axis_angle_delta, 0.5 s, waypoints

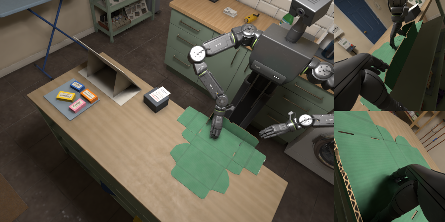R 440 -46 853, 0 -1 -100, 83 55 0, 81, tips 13 -10 103, 17 89 104, 3 89 103, -10 89 102, -24 88 86. L 292 198 923, 15 -22 -96, -74 62 -26, 81, tips 13 10 103, 17 -86 105, 3 -89 105, -11 -90 102, -24 -88 86. Base. Camera 1210 35 1918, -51 -30 -81, -63 77 12

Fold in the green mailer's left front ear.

right position: -0.1 -0.1 -1.0; rotation: -0.43 0.90 0.01 2.4; thumb: 0.0 0.0 0.0; index: 0.0 0.1 0.0; middle: 0.1 0.2 0.3; ring: 0.0 0.0 0.0
left position: 0.4 0.0 -0.1; rotation: 0.47 0.44 -0.77 0.2; gripper: 8.0; thumb: 0.0 0.0 0.0; index: 0.0 -0.2 -0.1; middle: 0.0 0.0 0.0; little: 0.0 0.0 -0.1
base: 0.0 0.0 0.0
